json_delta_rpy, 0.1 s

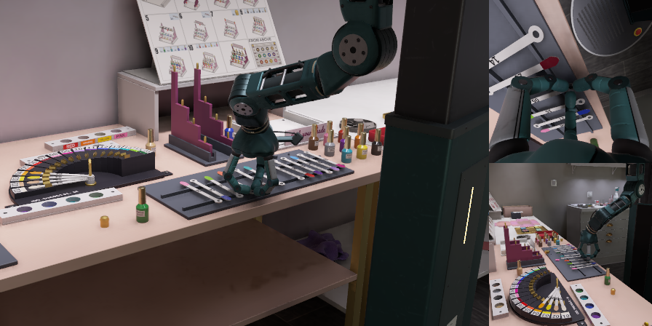R 302 -50 14, 0 1 -100, -36 93 0, 10, tips 0 -12 136, 12 7 136, -12 7 136. Base. Camera -519 1043 564, 58 -75 -33, -78 -62 4

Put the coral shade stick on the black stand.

{"arm": {"position": {"x": 1.0, "y": 1.3, "z": 4.4}, "grip": 0.00}}
